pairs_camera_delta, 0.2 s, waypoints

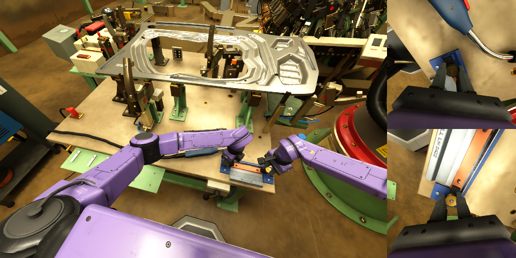R 349 191 690, 0 60 80, -36 -75 56, 25. L 172 156 718, 0 61 80, 73 -54 41, 27. Base. Head 14 53. Camera 706, 0 -60 -80

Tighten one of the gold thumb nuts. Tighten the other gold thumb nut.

R: position x=+2 y=+1 z=+0 rotation rx=-0.5 ry=+23.5 rz=+31.1 grip=-25 | L: position x=+0 y=-1 z=+1 rotation rx=+0.5 ry=+23.2 rz=+30.7 grip=-27 | base forward=+0 left=+0 turn_left=+0.0
